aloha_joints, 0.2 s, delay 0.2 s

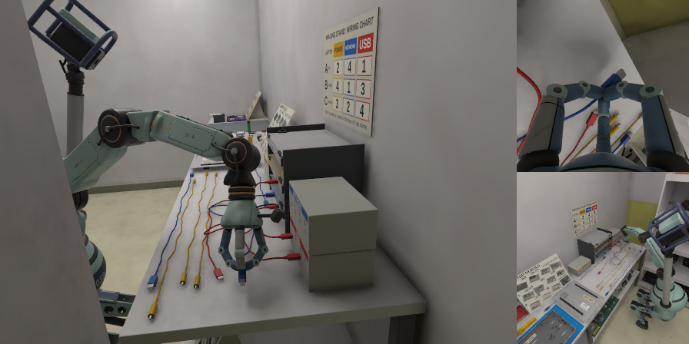R joints 29 36 58 -21 67 137, 536 -406 47, -8 -45 -89, -92 -32 24, 2, tips 0 -9 133, 8 4 129, -7 6 133. Torso joints 48. Base. Camera 536 -974 448, 8 95 -31, 99 -10 -6
[0.513, 0.626, 1.012, -0.362, 1.164, 2.384, 0.01, 0.000, -0.009, 0.133, 0.008, 0.004, 0.129, -0.007, 0.006, 0.133, 0.048, 0.000, 0.000, 0.000]

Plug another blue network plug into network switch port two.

[0.551, 0.569, 1.049, -0.186, 1.116, 2.015, 0.00, 0.000, -0.002, 0.129, 0.005, 0.002, 0.128, 0.002, -0.001, 0.126, 0.048, 0.000, 0.000, 0.000]
